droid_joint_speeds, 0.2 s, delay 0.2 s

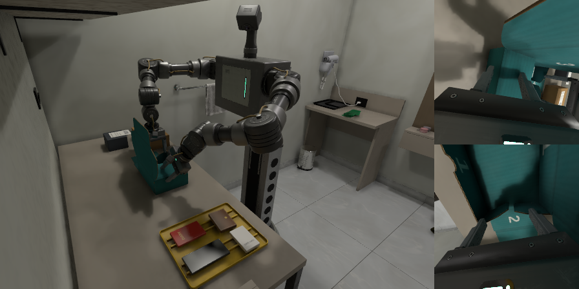R joints 93 15 -112 93 -70 3 76, 517 -129 80, -3 0 -100, 100 2 -3, 91. L joints 79 36 -102 109 -34 -26 -25, 554 90 88, 42 -49 -76, -1 -84 54, 54. Torso joints 813. Base. Camera 867 902 633, -52 -74 -43, -82 57 2

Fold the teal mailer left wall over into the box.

[0.00, -0.01, 0.00, 0.00, 0.00, 0.00, 0.01, 0.17, 0.16, -0.53, -0.16, -0.17, -0.81, -0.31, 0.55, 0.60, -0.001, 0.000, 0.000, 0.00]
